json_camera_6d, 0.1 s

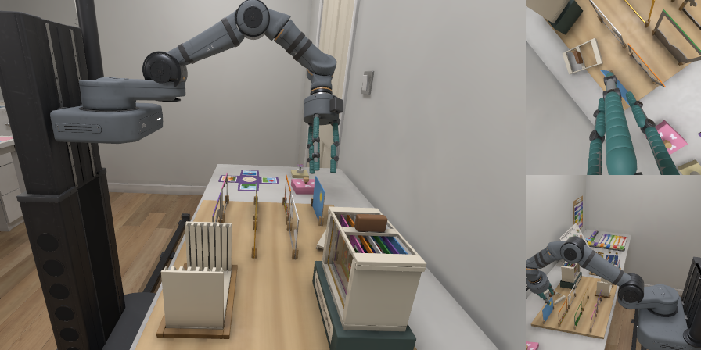R 162 -21 794, -3 99 -14, -100 -4 -2, 54. Base. Camera 398, 4 -94 -33
{"arm": {"position": [0.162, -0.021, 0.794], "rotation": [0.030, -0.138, -0.990, -0.999, -0.039, -0.025], "gripper": 0.054}, "base": [0.000, 0.000, 0.000]}

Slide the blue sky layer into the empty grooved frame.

{"arm": {"position": [0.160, 0.004, 0.801], "rotation": [0.028, -0.138, -0.990, -0.999, -0.040, -0.023], "gripper": 0.033}, "base": [0.000, 0.000, 0.000]}
